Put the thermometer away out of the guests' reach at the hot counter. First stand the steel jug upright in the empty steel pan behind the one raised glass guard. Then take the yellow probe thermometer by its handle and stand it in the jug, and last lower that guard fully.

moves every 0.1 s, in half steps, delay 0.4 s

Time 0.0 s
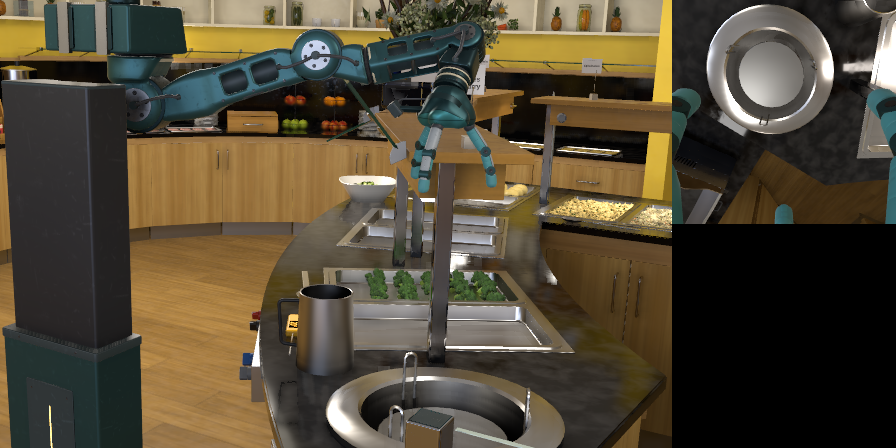C512 R547560612500600500550500586148t500416653i573542653m427542653e491508635

hold
R504508500500494500500
R514520497500486500500
R519530497500480500500
R522532495500478500500e514556501
R521532493500478500500e514594497
R518536490501474497500
R517540489502470495500
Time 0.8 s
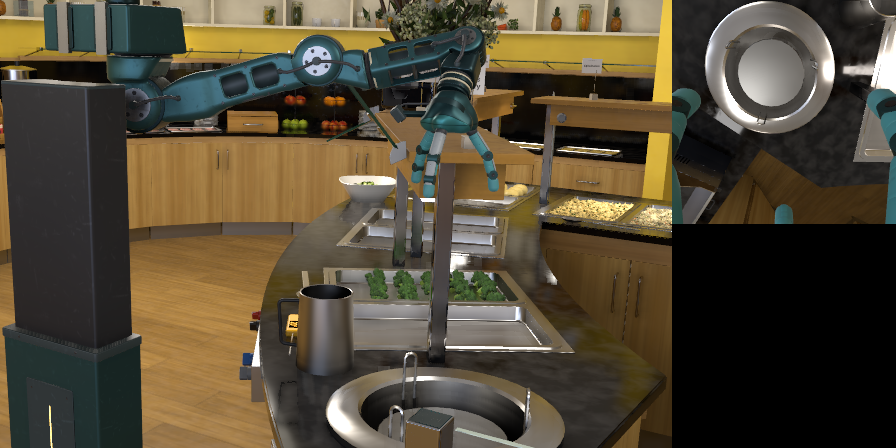C512 R549563612500600500544500590148t500416653i573542653m427542653e491511635

R514544488501468493500
R507546492502466492500
R499550498502466492500
R488550504500466491500
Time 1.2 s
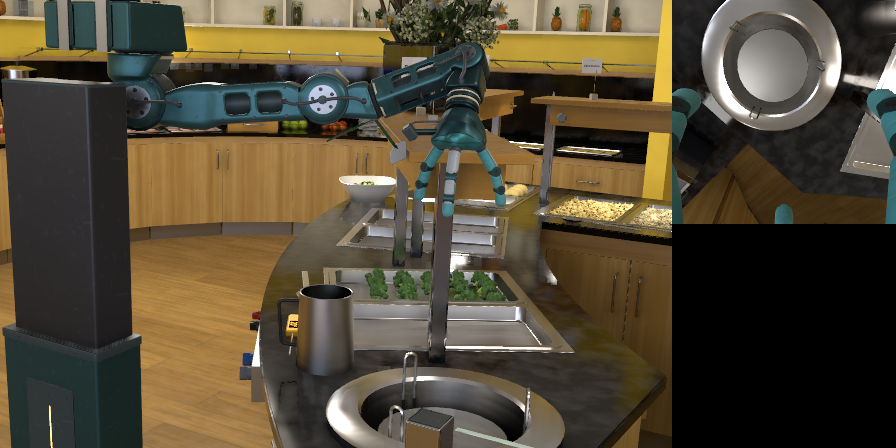C512 R553570610501600501526499596148t500416653i573542653m427542653e494527634

R478550510500466491500
R470548516500466491500
R460544519499466489500
R453540526499466489500
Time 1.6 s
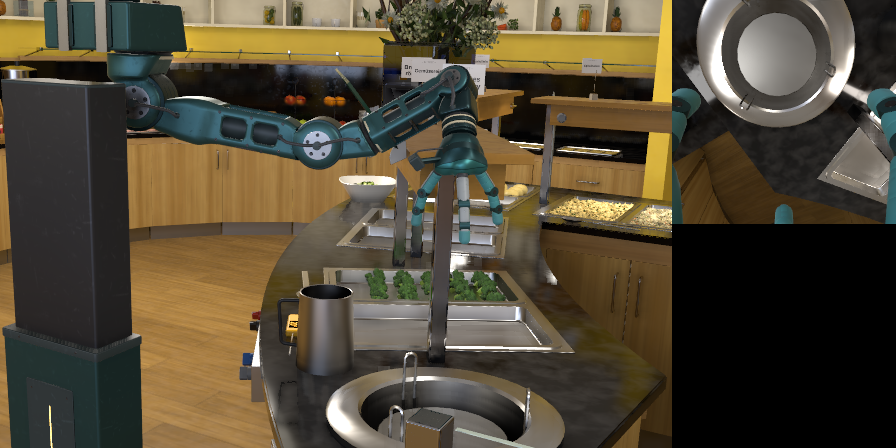C512 R555581609506600503501497600148t500416653i573542653m427542653e492548633

R444538530499466489500
R438534536497466490500
R432532542495466491500
R427528546493466490500
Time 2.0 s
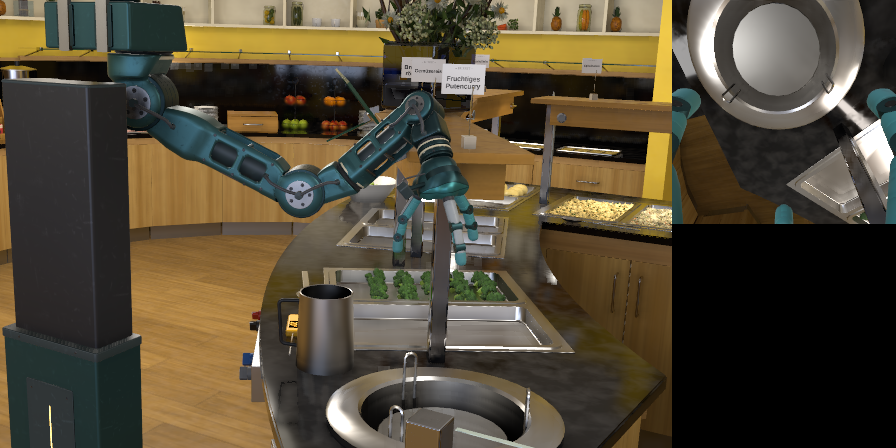C512 R547591612513599504475499597148t500416653i573542653m427542653e485571634

R427524551491468491500
R426522556490468494500
R425522563491468496500
R426524570491470496500e437550534
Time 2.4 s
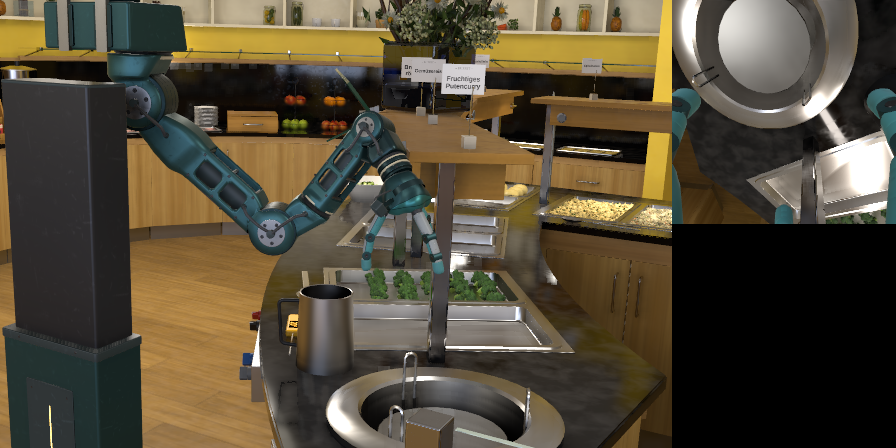C512 R534598621519598505451505587148t500416653i573542653m427542653e472590637

R431526574490472499500
R437526577489474501500
R444528581490476503500
R445532580491478505500
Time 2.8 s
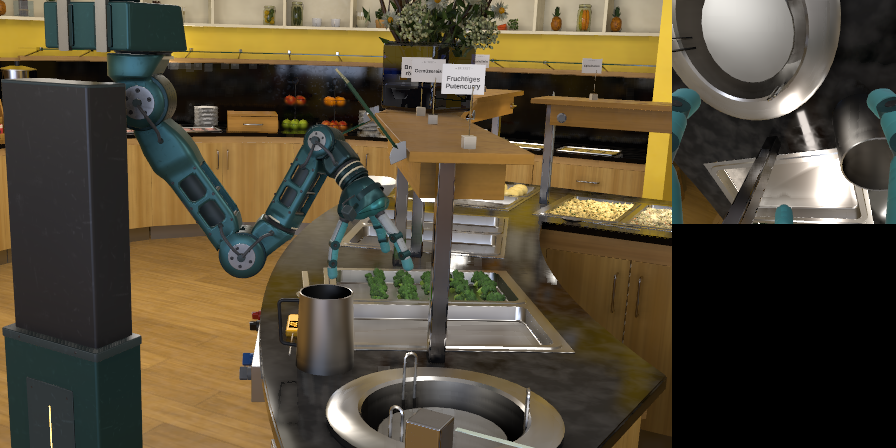C512 R517603634524597502432515571148t500416653i573542653m427542653e456603644

R450532575492482507500
R459528563492486507500
R470520546496488505500
R483512527497492504500
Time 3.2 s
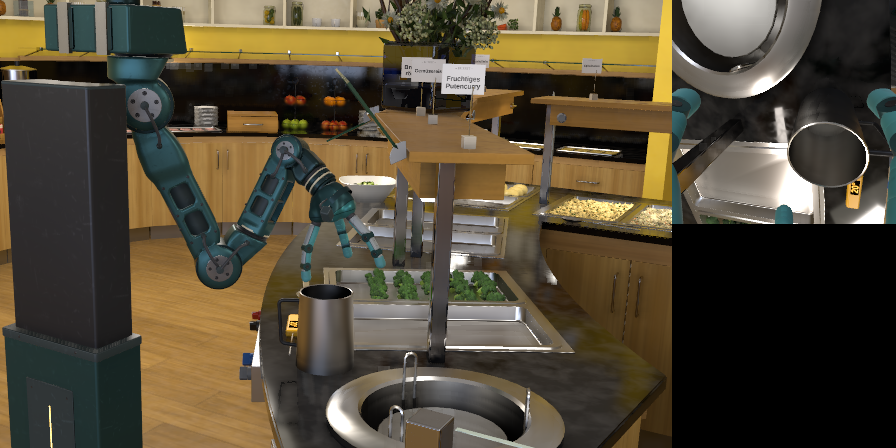C512 R504610651524597499419520555148t500416653i573542653m427542653e442611651

hold
hold
R500500500
hold
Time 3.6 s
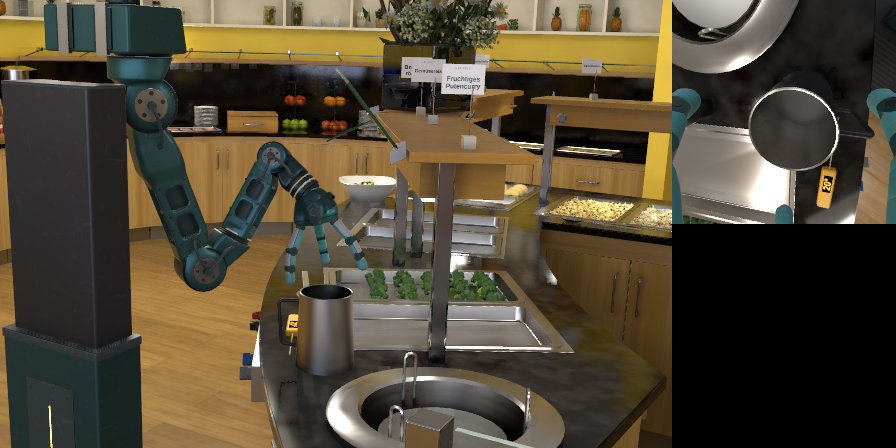C512 R495615663521598496413520546148t500416653i573542653m427542653e433614655

R502510504t500505500i495497500m505497500
R508526511t500511500i491495500m509495500
R510544515t500511500i490494500m510494500
R507560510t500509500i491495500m509495500
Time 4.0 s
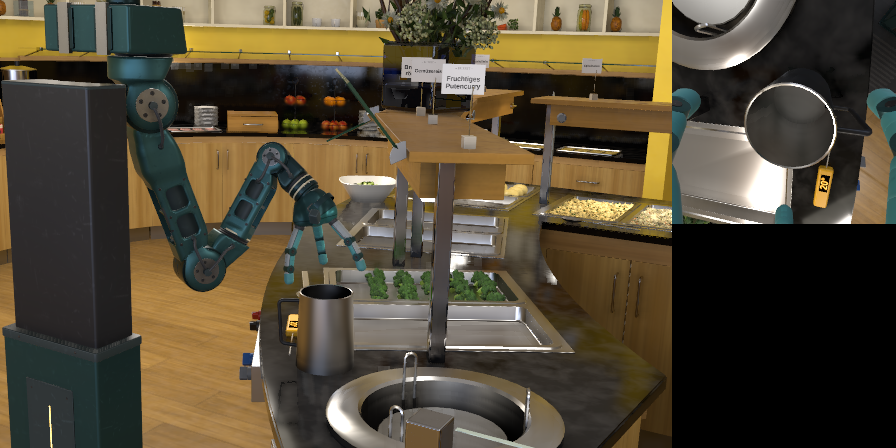C512 R495615663520598496413520545148t500416653i573542653m427542653e432614656

R505568504t500506500i491495500m509495500
R501568502t500505500i491495500m509495500
R498560501t500505500i501501500m509495500
R500546500501500497500t500507500i502501500m509495500
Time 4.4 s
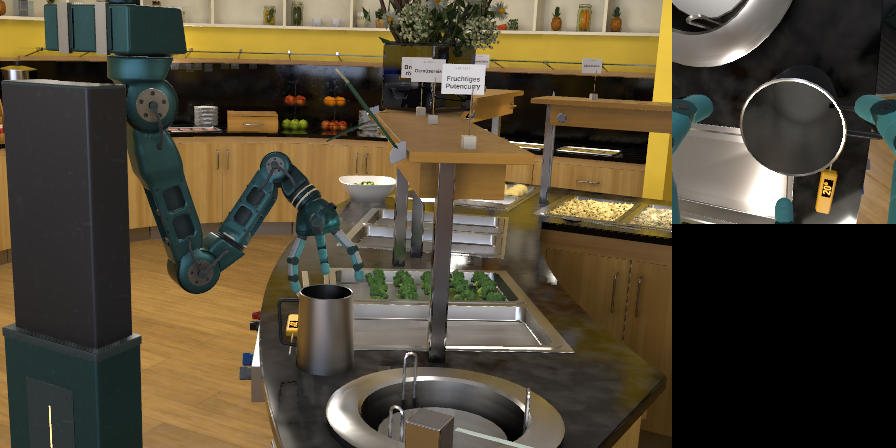C512 R497622666520598495413519545128t500427653i563536653m437536653e429615655

R502530499t500508500m504498500
R502514499t500503500m500500499
Rt500509501i480488501m518490499
R497502499t500524499i459477496m537479492
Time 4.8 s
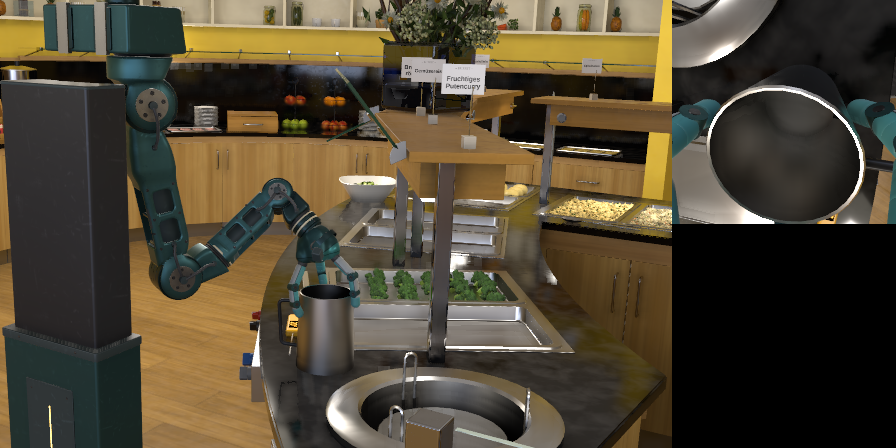C512 R497636666520598496413519545112t500435653i559534653m448530653e421617651

Rt500537495i447469488m549472483
Rm548473483
Rt500534495i447470487
Ri447470487m548473483
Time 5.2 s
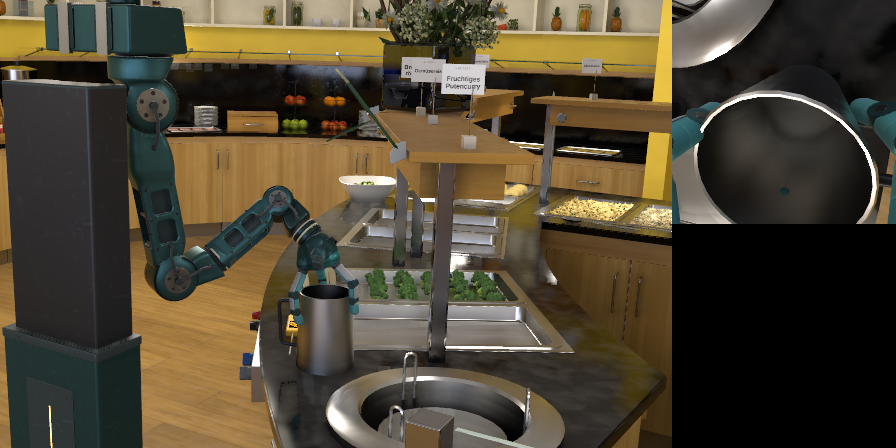C512 R497639666520598496413520545108t500438653i559534653m450529652e419618649

Ri447470487m548473483
hold
Ri447471487m548474483
R499492498i447471487m548474483
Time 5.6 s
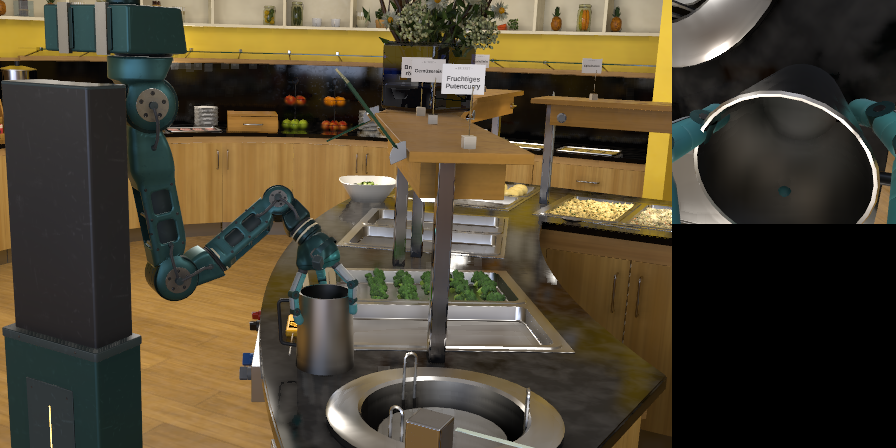C512 R497639666520598496413519545106t500441652i558534653m451528652e419618649

R499472498i447471487m548474483
R500452500i447471487m548474482
R501442502i447471487m548474482
R500448500i447471487m549475483
Ri447471487m549475483
Ri447472487m549475482
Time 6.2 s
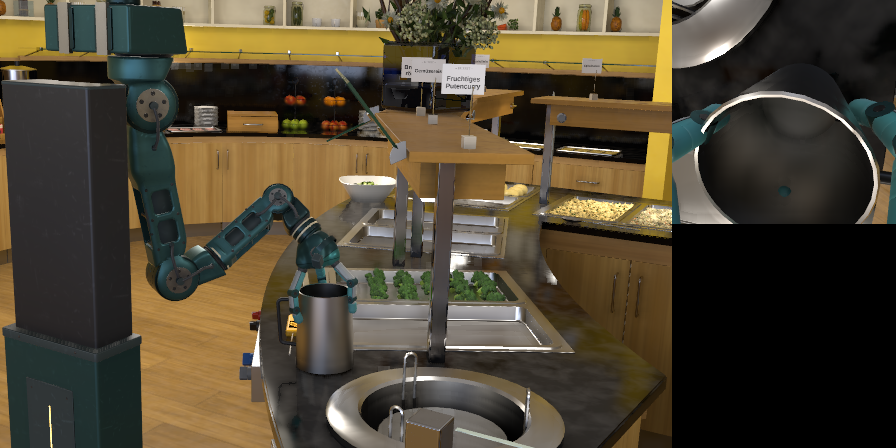C512 R497637666520598496413519545105t500441652i558534653m451528653e420618650

Ri446472487m549475482
R498496501i446472487m549475482
R505496513500498500500i446472487m549475482
R516496534500494500500i446472487m549476482
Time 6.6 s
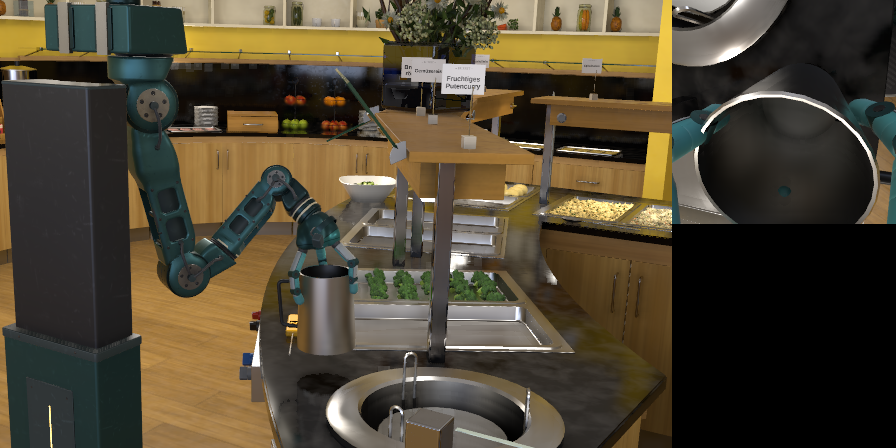C512 R497628666520598496413520545105t500441652i558534653m451528653e425617652

R531498558500490500500i446472487m549476482
R540500578500488500500i446472487m549476482
R546500589500486500500i446472487m549476482
R547500591500486500500i446473487m550476482
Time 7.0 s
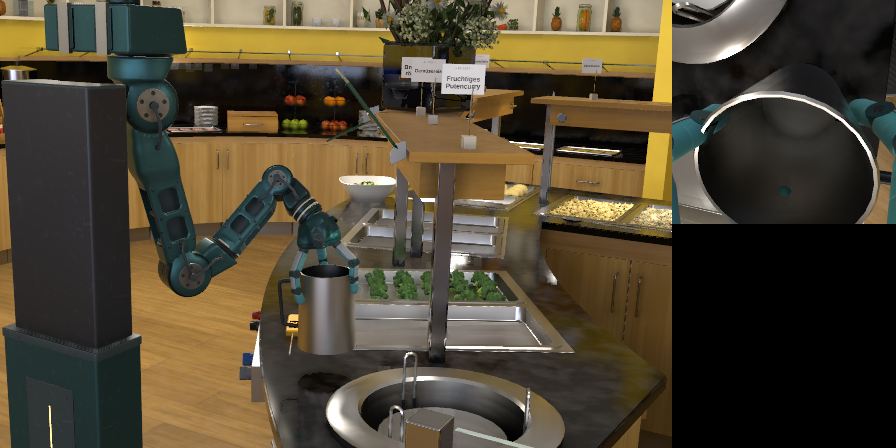C512 R498628668520598496413520544105t500441652i558534653m451528652e425616653

R544500590500484500500i446473487m550476482
R544498590502484499500i446473487m550477482
R545498592502484499500i446473487m550477482
R547498591502484499500i446473487m550477482
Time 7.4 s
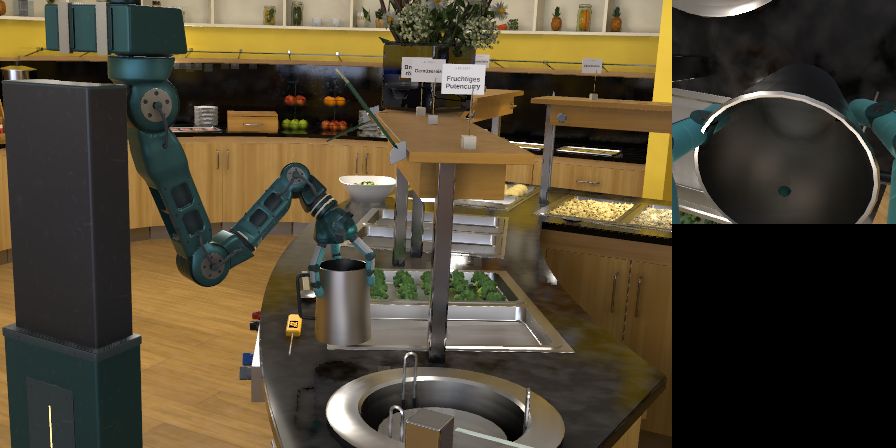C512 R507629685520598497409520536105t500441652i558534653m451528652e433613660

R547498591502486499500i446473487m550477482
R547498591502486499500i446473487m550477482
R546502589502484499500i445473487m550477482
R542512582502486499500i445473486m550477482
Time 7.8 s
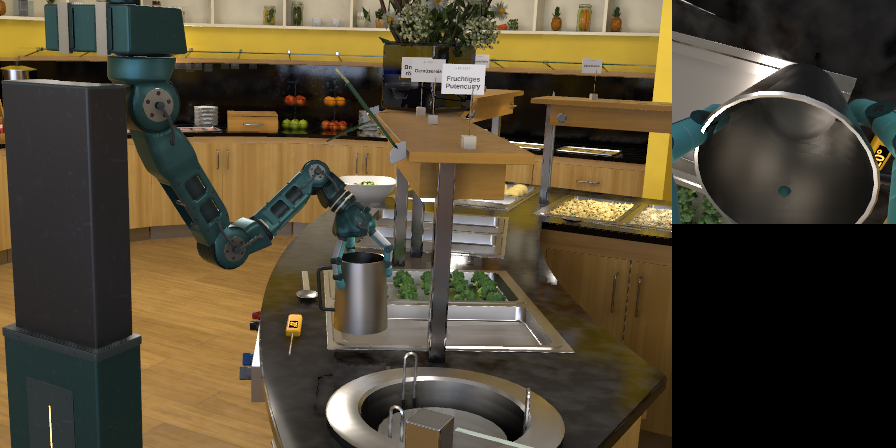C512 R518629705520598500405520525105t500441652i558534653m451528652e442607671

R532528563502490499500i445473486m550477482
R516548534501494497500t500533495i445473486m550477482
R507556512i445473486m550477482
R501552502i445473486m550478482
